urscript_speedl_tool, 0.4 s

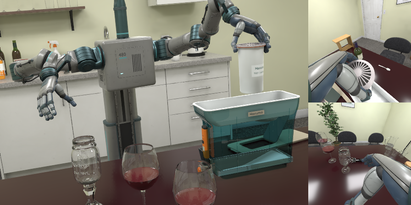R -336 290 1241, 49 86 -13, -30 3 -95, 93, tips 15 -20 117, 22 114 113, 4 115 117, -12 115 114, -28 111 91. L 319 133 1271, -10 89 -44, -98 -2 19, 91, tips 15 2 122, 21 -107 116, 4 -102 123, -13 -101 120, -28 -98 100. Camera 572, -2 23 97, 100 8 0

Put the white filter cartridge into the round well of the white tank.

speedl(in_tool([0.000, 0.000, 0.000, 0.00, 0.00, 0.00]), a=5) # right
rq_move(0) # right
set_thumb([0.000, 0.000, 0.000]) # right
set_index([0.000, 0.000, 0.000]) # right
set_middle([0.000, 0.000, 0.000]) # right
set_ring([0.000, 0.000, 0.000]) # right
set_little([0.000, 0.000, 0.000]) # right
speedl(in_tool([-0.027, -0.081, 0.009, 0.01, 0.00, -0.02]), a=5) # left
rq_move(45) # left
set_thumb([0.000, 0.000, 0.000]) # left
set_index([0.000, 0.000, 0.000]) # left
set_middle([0.000, 0.000, 0.000]) # left
set_ring([0.000, 0.000, 0.000]) # left
set_little([0.000, 0.000, 0.000]) # left
